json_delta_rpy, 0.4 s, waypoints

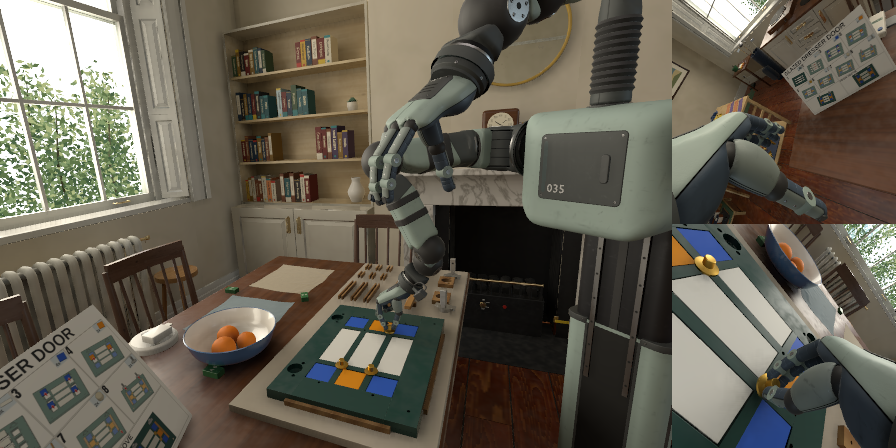R 332 -318 68, 1 2 -100, 64 -76 -1, 6, tips 13 28 105, 21 46 106, 5 47 106, -8 36 47. L 554 71 484, 0 0 -100, -100 0 0, 81, tips 13 10 103, 18 -89 104, 3 -89 105, -11 -90 102. Base. Camera 802 386 539, -42 -88 -23, -90 44 -6

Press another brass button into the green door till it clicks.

{"right": {"position": {"x": -0.7, "y": -1.1, "z": -6.5}, "grip": 0.00, "thumb": {"thumb_x": 2.4, "thumb_y": 13.4, "thumb_z": -4.8}, "index": {"index_x": -2.3, "index_y": -6.3, "index_z": -1.8}, "middle": {"middle_x": -0.4, "middle_y": -5.5, "middle_z": -2.7}}, "left": {"position": {"x": 0.1, "y": 1.1, "z": -0.1}, "rotation": {"roll": -0.1, "pitch": 0.0, "yaw": 0.0}}, "base": {"forward": -0.1, "left": 0.0, "turn_left": 0.0}}
